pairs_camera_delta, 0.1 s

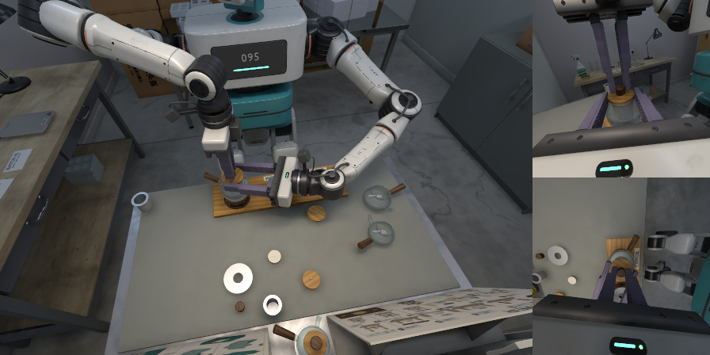R -94 -19 640, 4 61 79, 2 -79 61, 20. L -90 -2 661, -96 -7 26, 22 -78 59, 59. Base. Camera 648, -4 -61 -79

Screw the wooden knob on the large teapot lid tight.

R: position x=+0 y=+0 z=+0 rotation rx=+0.1 ry=+0.4 rz=+0.5 grip=+10 | L: position x=+0 y=+0 z=+0 grip=-5 | base forward=+0 left=+0 turn_left=+0.0
